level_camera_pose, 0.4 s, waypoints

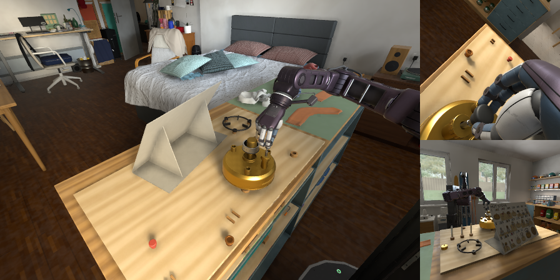R 179 377 519, 0 100 0, -69 0 -72, 17, tips 12 23 104, 20 52 105, 5 53 105, -9 36 47, -18 35 43. Base. Camera 573, -1 58 82, 100 1 0
R545594380500600500431500428017t500500500i500500500m500500500r500500500l500500500 B500500500

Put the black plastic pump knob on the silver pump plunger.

R545595380502600499431501428002t503511498i498491498m500498500r500499500
